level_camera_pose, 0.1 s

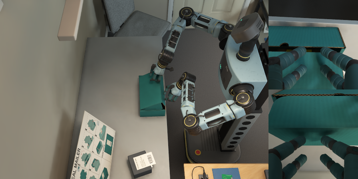R 59 1434 1038, -35 94 -1, 2 0 -100, 24, tips 19 -20 131, 19 21 131, -19 20 131, -19 -20 131. L 145 1483 917, -50 86 -1, 3 1 -100, 23, tips 18 20 131, 19 -20 131, -19 -20 130, -19 21 131. Base. Camera 2409, -4 83 55, 100 5 0
R515859510465594499502500400024t500500500i500500500m500500500r500500500 L536871479450586499503501400023t500500500i500500500m500500500r500500500 B500500500

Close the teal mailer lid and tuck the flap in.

R515859509465594499502500400025i500501500m500500499r500499500 L535872480450587499502501400023m500497500r500499500
